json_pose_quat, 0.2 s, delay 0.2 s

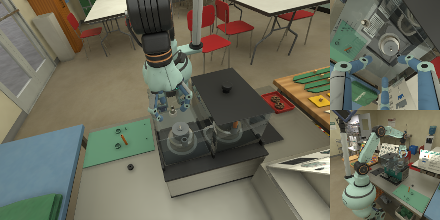R 530 -100 1088, 1 0 -100, 98 21 1, 66, tips 0 -41 147, 36 21 146, -35 20 147. Base. Camera 868 -132 1418, -71 5 -70, 21 97 -15
{"arm": {"position": [0.530, -0.100, 1.088], "rotation": [0.006, 0.629, 0.777, 0.002], "gripper": 0.066, "thumb": [0.000, -0.041, 0.147], "index": [0.036, 0.021, 0.146], "middle": [-0.035, 0.020, 0.147]}, "base": [0.000, 0.000, 0.000]}

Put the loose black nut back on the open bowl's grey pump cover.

{"arm": {"position": [0.508, -0.197, 1.109], "rotation": [0.004, 0.629, 0.778, 0.001], "index": [0.035, 0.021, 0.146], "middle": [-0.036, 0.021, 0.147]}}
